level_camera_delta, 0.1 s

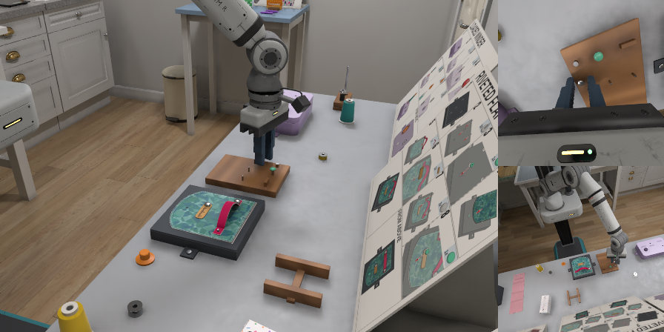R 40 440 819, 1 100 1, -59 2 -81, 21. Camera 472, 1 49 87, 100 -2 0

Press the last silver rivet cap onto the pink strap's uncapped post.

R500504500
